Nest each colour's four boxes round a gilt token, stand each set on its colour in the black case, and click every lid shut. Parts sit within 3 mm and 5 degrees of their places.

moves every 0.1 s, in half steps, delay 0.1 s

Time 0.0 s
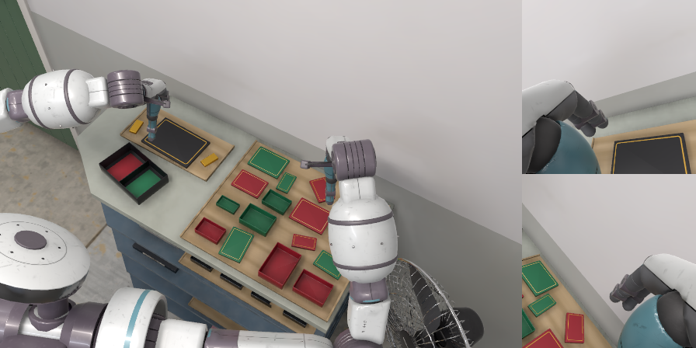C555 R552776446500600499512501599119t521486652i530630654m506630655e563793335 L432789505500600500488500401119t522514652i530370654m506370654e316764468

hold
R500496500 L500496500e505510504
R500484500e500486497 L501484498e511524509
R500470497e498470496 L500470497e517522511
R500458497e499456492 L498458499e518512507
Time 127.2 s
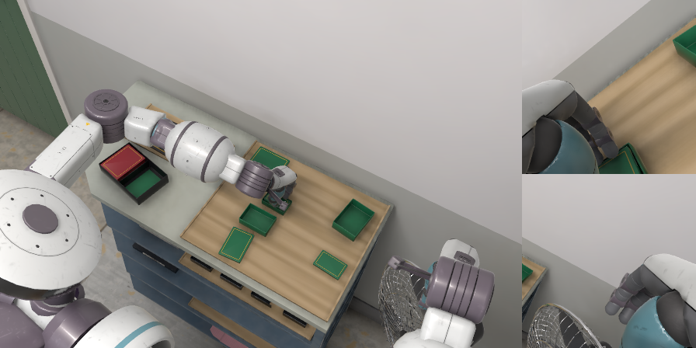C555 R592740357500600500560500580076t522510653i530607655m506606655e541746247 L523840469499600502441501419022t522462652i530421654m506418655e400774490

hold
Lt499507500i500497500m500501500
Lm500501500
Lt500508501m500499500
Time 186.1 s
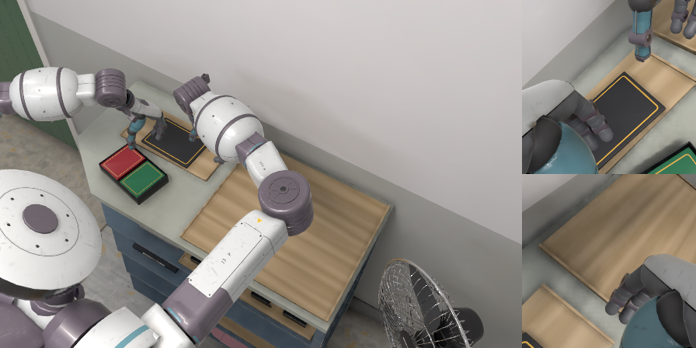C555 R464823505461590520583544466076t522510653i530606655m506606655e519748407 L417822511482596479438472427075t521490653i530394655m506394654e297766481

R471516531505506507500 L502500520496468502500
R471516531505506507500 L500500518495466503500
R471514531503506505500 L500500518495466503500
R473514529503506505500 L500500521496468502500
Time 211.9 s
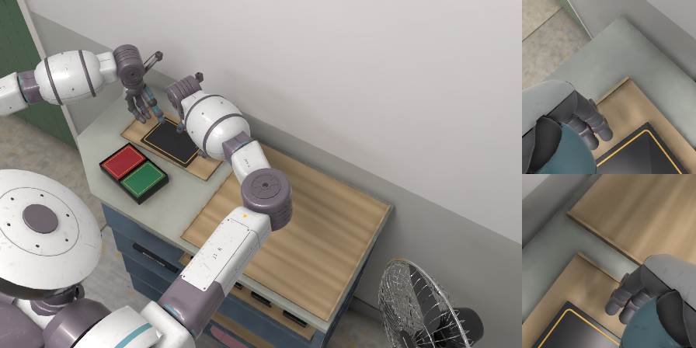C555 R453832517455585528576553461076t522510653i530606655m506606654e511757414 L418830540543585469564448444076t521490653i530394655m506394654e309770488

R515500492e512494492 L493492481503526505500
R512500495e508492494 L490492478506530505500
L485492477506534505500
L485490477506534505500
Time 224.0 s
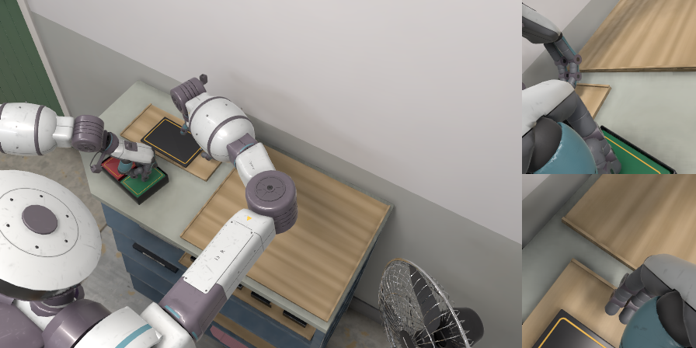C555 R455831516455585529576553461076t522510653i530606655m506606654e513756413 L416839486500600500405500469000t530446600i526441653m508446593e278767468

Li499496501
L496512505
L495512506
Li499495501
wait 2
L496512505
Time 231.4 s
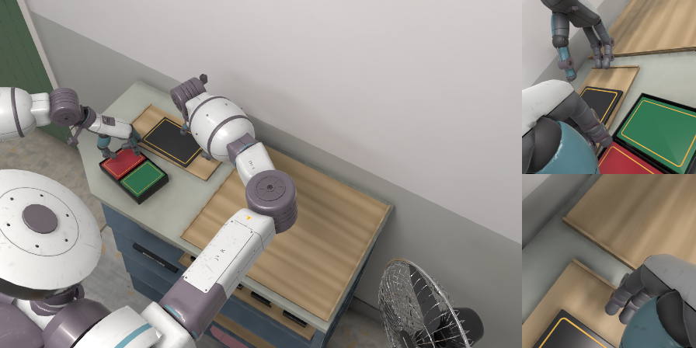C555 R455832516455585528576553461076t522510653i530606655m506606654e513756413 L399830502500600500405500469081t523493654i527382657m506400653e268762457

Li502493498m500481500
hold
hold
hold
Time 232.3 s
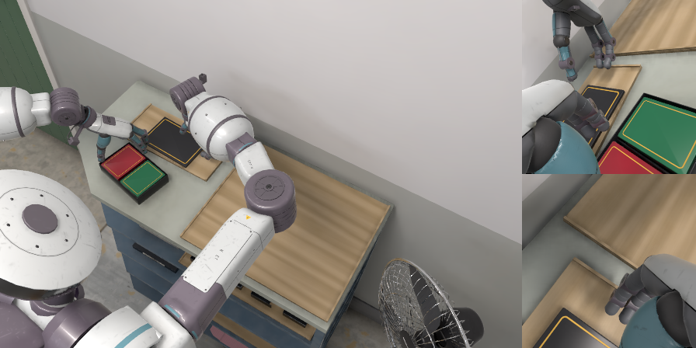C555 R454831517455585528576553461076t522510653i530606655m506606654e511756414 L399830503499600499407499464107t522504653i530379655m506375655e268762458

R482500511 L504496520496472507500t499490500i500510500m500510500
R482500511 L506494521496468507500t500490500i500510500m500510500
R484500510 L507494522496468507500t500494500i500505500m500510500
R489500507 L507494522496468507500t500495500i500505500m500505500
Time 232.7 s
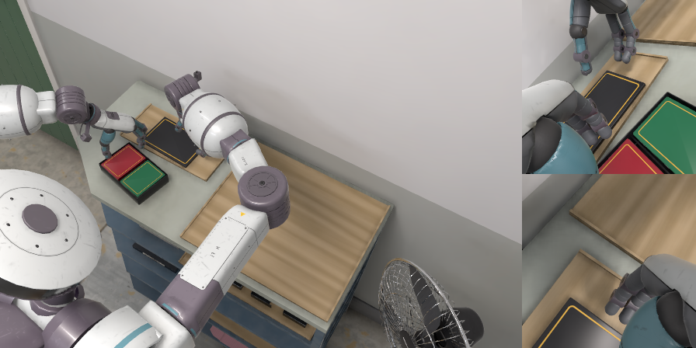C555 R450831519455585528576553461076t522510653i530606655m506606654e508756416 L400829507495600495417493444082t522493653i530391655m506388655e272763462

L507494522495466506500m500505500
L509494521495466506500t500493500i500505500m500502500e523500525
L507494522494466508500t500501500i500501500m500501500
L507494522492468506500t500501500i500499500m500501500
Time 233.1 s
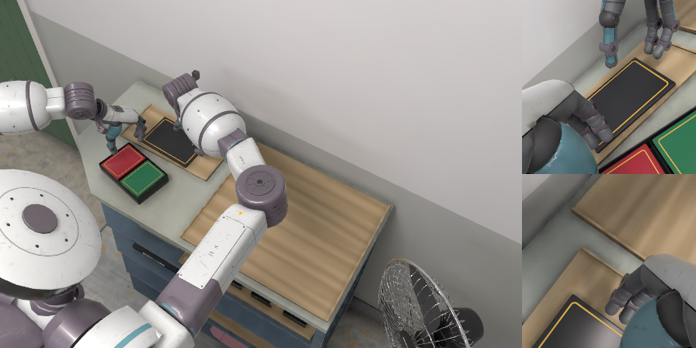C555 R450831519455585528576553461076t522510653i530606655m506606654e507757416 L402828512492599488435486425074t521488653i530395655m506392655e278764467

L505496522493468505500
L505494522493466505500
L506494524493466505500
L507494522493468505500
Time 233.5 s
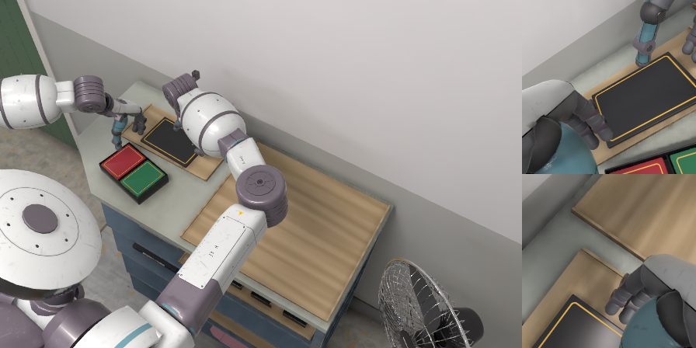C555 R449831519455585528576553461076t522510653i530606655m506606654e507757416 L403826517493598480457479412076t521490653i530394655m506393655e284765472

L506494521493468505500
L505494522493468502500
L505496522493466502500
L505496522492466501500e528496519
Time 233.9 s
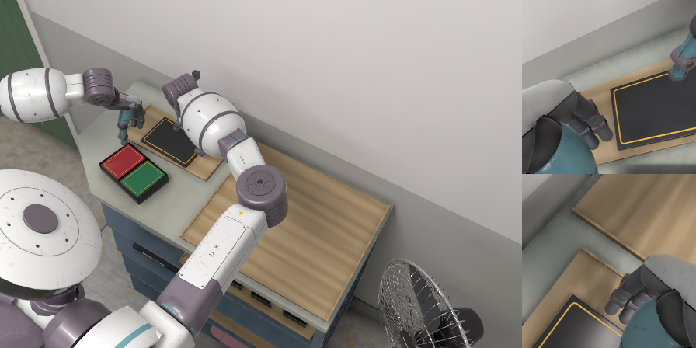C555 R450831519455585528576553461076t522510653i530606655m506606654e507757416 L404825521497596473480473406076t521490653i530394655m506393655e289766476

L505494522492468501500
L505494522492468501500
L505496522492466501500
L505496522493466499500
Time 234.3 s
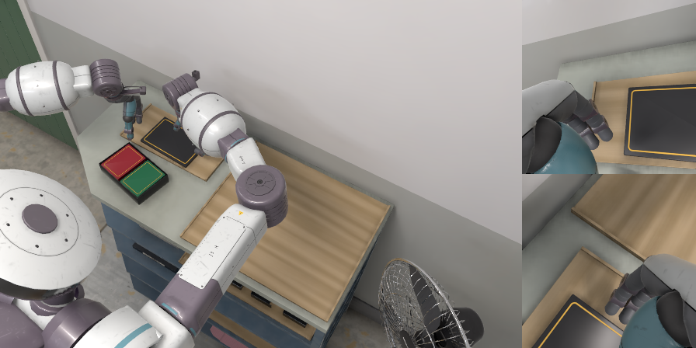C555 R450831519455585528576553461076t522510653i530606655m506606654e507756416 L406824526505594466505466406076t521490653i530394655m506393655e294766480

L506496521493468499500
L509500521493468499500
L512504520493466499500
L516510521493466496500
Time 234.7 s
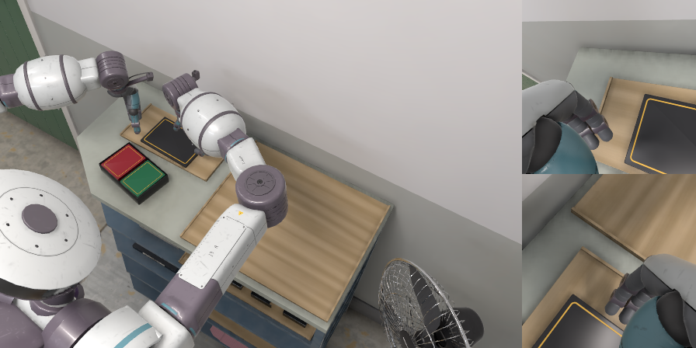C555 R450831519455585528576553461076t522510653i530606655m506606654e507756416 L408824531517591463531459414076t521490653i530394655m506393655e299767483

L520514520493468496500e527498515
L520516520493468496500e525500514
L520512520494466495500
L518514518494466495500
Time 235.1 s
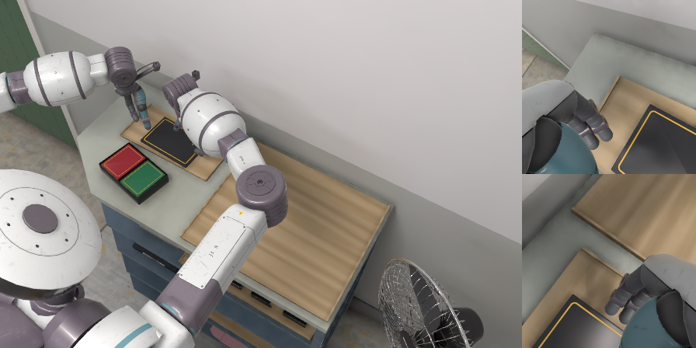C555 R450831519455585528576553461076t522510653i530606655m506606654e507756416 L413827535528589463547454425076t521490653i530394655m506393655e305767486

L518514518494466495500
L520514517494468495500
L518514516497470495500
L515510513498476496500
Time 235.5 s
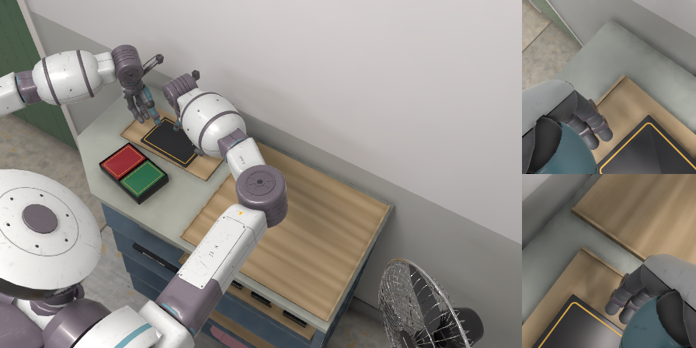C555 R450831519455585528576553461076t522510653i530606655m506606654e507757416 L418830539541586468562449441076t521490653i530394655m506393655e309770488

L511506509497484497500
L505504504498490499500
hold
L500500500
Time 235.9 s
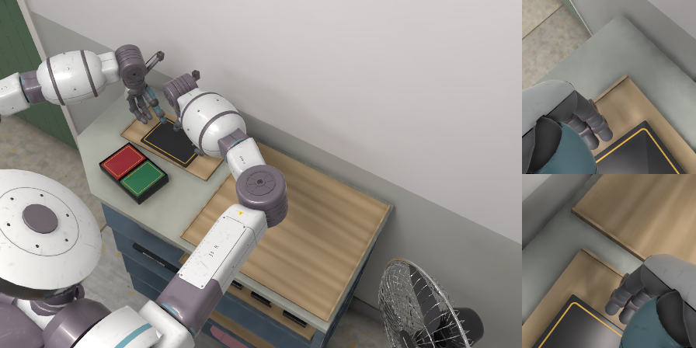C555 R450831519455585528576553461076t522510653i530606655m506606654e507757416 L419831540544585471566447447076t521490653i530394655m506393655e311771488

hold
R500502500500498500500 L500502500
R500518500 L500518500
R500536500 L500534500
R499540502 L500540500
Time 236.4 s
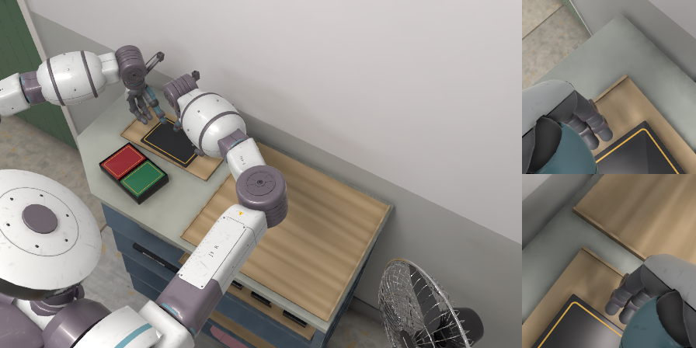C555 R450834519455585528576553462076t522510653i530606655m506606654e507759417 L419833540544585471566447447076t521490653i530394655m506393655e311772488

R500532503 L500532500e500502500
R500526500 L500526500
R501520498 L500518500
R500512500 L498512499
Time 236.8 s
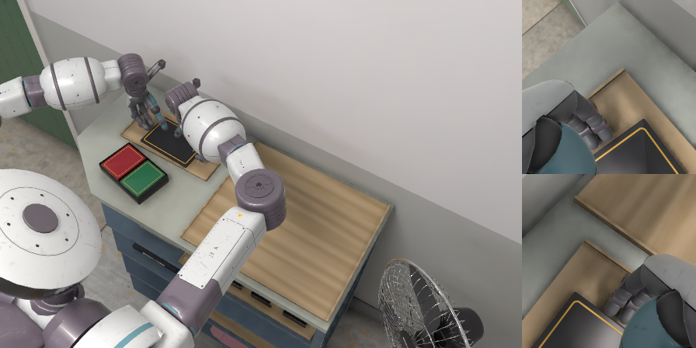C555 R449841520455585528576553462076t522510653i530606655m506606654e507762417 L419840540544585470566447447076t521490653i530394655m506393655e311773488

L500504500
hold
hold
R496498502i500502500 L504498498
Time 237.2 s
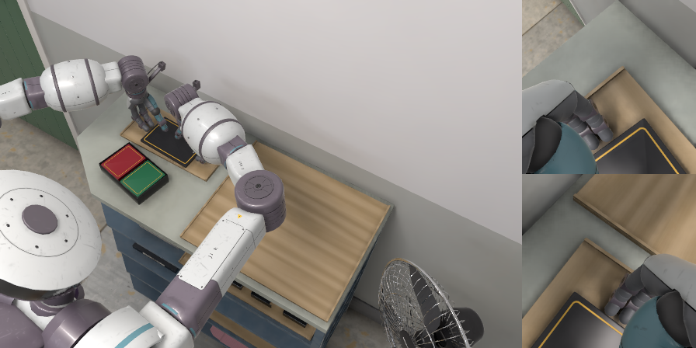C555 R450842520456585528576552462075t522510653i530605655m506606654e506762417 L419841540544585471566447447076t521490653i530394655m506394655e311773488

R495494503 L505496497
R492494506 L507494495
R492496506 L508496494
R490498505i500499500 L511498493
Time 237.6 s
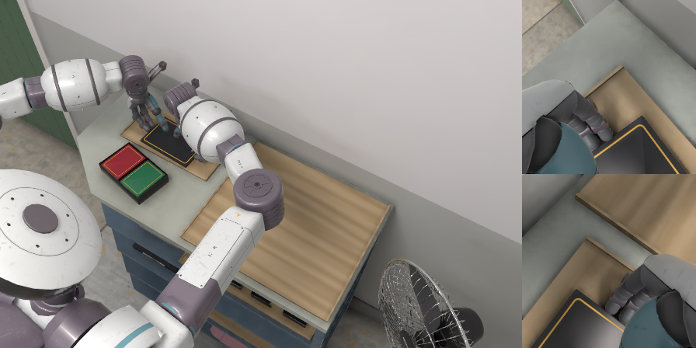C555 R448841520455585528576552462078t522510653i530609655m506607654e505762418 L420840539544585471566447447077t521490653i530392655m506393655e312773488

R489498507502500501500i500497500e495514503 L511500493
R489500507e496524502 L511502493i500503500m500503500
Ri500496500e497524500 L510504495498502499500
Rm500494500 Li501503500m500506500
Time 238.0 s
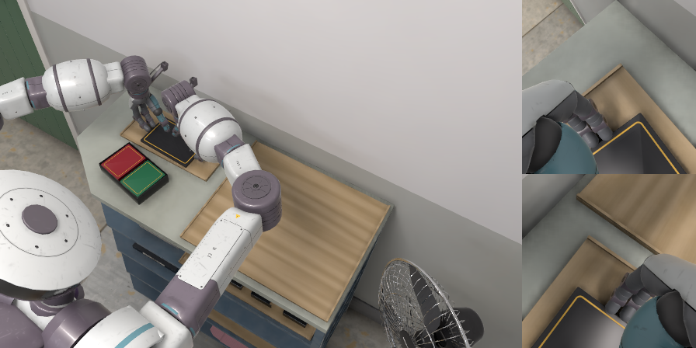C555 R448840521456585528576552462079t522510653i530608654m506610654e504765418 L421839539543585471566448446079t521490653i529392654m506389655e312773489

R492504503i500496500 Li501504500m500507499
R492500503i500495500m500493500 L507500495m500508499
R492492503m500492500 L508492497i501505500
R492480503m500491500 L508480497m500509500
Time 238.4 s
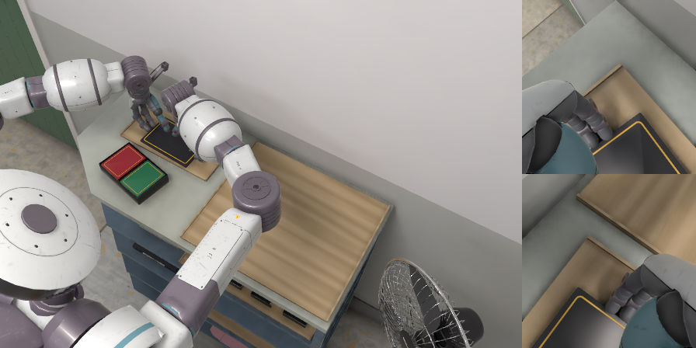C555 R448839521456585528576552462080t522510653i530608654m505611655e504765418 L421838539543586471567448446079t521490653i530392654m506390654e313772489

R493466502i500494500m501490500 L507468495m500510500
R493458502i500493500m501489500 L507458495i500506501
R490454502 L507454495m500511499
R490458502m501489499 L508458497m500512499
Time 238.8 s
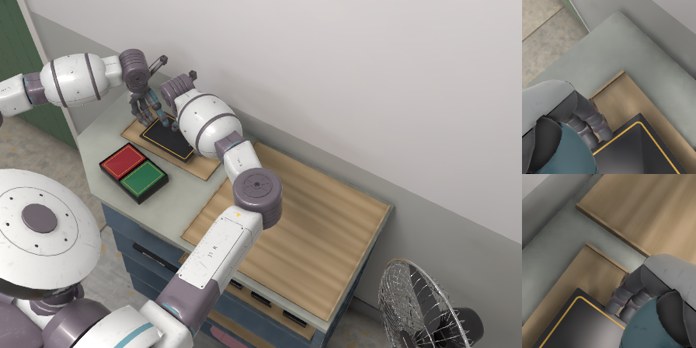C555 R448831521456585528576552462078t522510653i530607654m506610655e505760418 L421830539543586471567448446078t521490653i530392655m505390655e312770489

R492466503i500493500m501488499 L510468495i500507500
R492482503 L510482495m500513498
Rm501487498
Lm501513498
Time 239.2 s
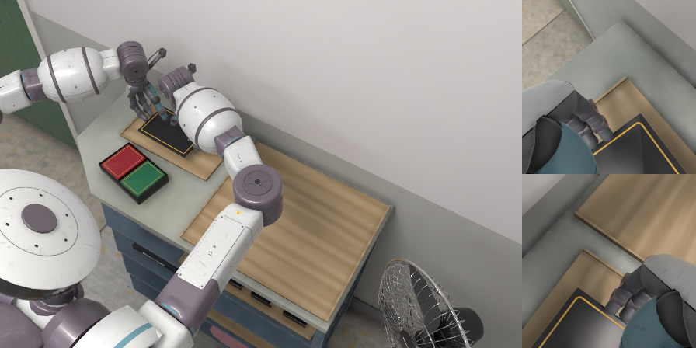C555 R448826521456586528577552461078t522510653i530607654m506609655e505758418 L421825539543586471567449446077t521490653i530393655m505391655e312769489

Rm501487498 Lm501514498
R487500502m501487499 L508500491
R479500490502502504500m501486499 L500500482498502496500m501514498
R465500476 L488502468498504496500m501515498
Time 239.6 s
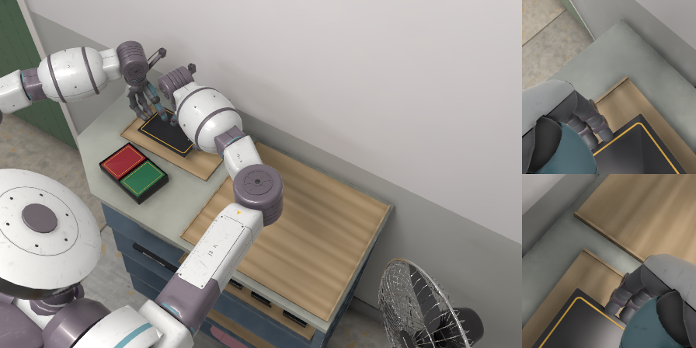C555 R447826520457586528576551461077t522510653i530606654m506608655e505758418 L420825538543586472567449446077t521490653i530394655m505392654e311769489

R451502458503504503500i500494501m501486498 L475502452498506496500i501506499
R442502445503506503500m501485498 L466500442497508495500e445492475
R434500439502506504500 L461500435495510496500m501516498e441490471
R430500435502506504500i500494500m500485498 L458502432495510496500i500506500e439492467
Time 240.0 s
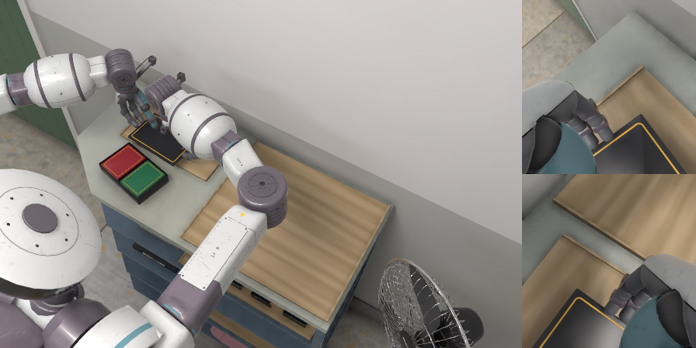C555 R437827508459586530575551457077t522510653i530606655m506608655e508758416 L411826528541586470564449443076t521490653i530394654m506392654e300767483

R430500435503506505500m500484498 L456502431495510496500
R431502433502508507500 L455504430495510496500
R431504433500508506500 L456504428495510496500m501516498
R430506435502506504500i501494499m501483497 L458506430495510496500
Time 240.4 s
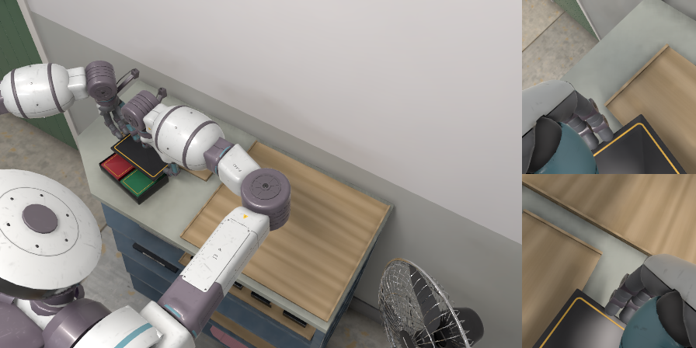C555 R425827493460586533572551453077t522510653i529606655m506608655e509758415 L400826514539586468561449439076t521490653i530394654m506392654e287766475

R434510441502506504500 L459512434495510496500i499505501m501517498
R442512448500506506500 L466516442495508496500
R453512463e493508505 L476514454495506496500
R465512476503502505500m500484498 L486512464
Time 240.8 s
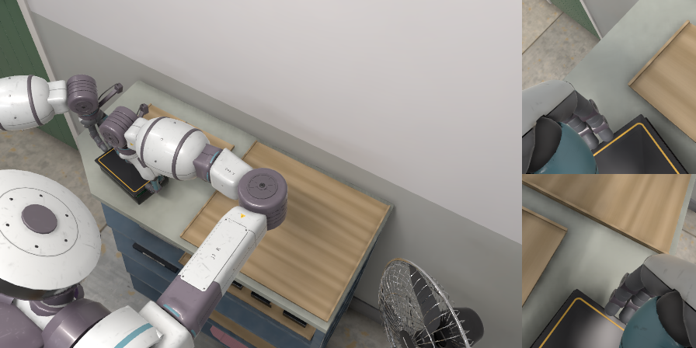C555 R414829481462586534570551449076t522510653i530605654m506607654e507759416 L390828503538586466558450436077t521490653i530394655m506392654e277764466

R478508489i500495500 L497508476495504496500m501518498
Ri500496500m500483498
Lm501519498
hold
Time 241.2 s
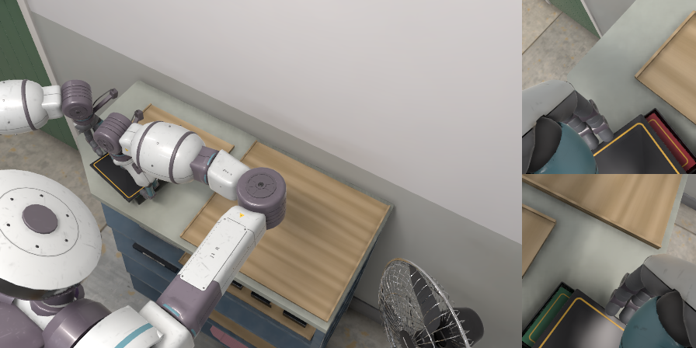C555 R413830479462586535569551449076t522510653i530605654m506607654e507759417 L389829501537586465557449435076t521490653i530394655m506392655e275764465

R492500509 L511502493m501519497
R499500517i501496501 L520504501i500504499
R508502525i501497501 L528504511495500496500m501519497
R514506530 L531508513
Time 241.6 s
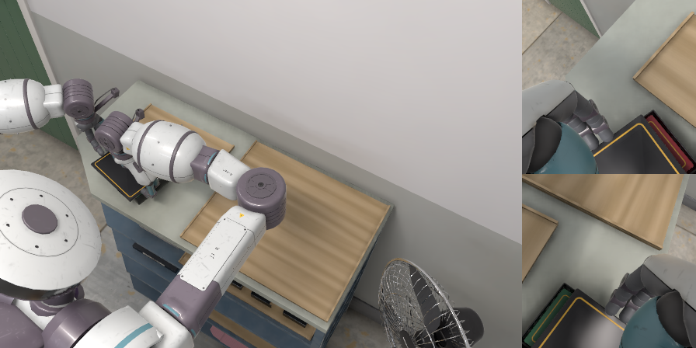C555 R414830481462586534569551449077t522510653i530606655m506608655e507759416 L390829503537586465557449435076t521490653i530395654m506393655e277765467

R512510529503498505500m500481498 L529510512m501519497
R504510520 L523512504497500495500
R494508510 L514510496
R489508507i501496500m501480497 L509510492i499503500
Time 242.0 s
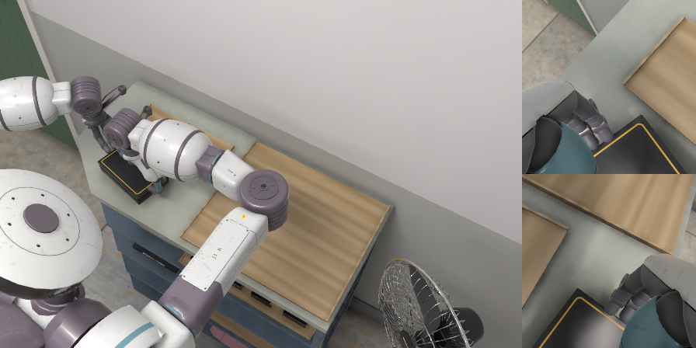C555 R417832484461586534569551449077t522510653i530606655m505608655e508760416 L393831506537586465557449436075t521490653i530395654m506393654e280766469

R489508507 L508510491
R492506506505500504500i501496499m501479496 Lm501519497
R492502506i500496499m500479496 Li500502501
L511504491
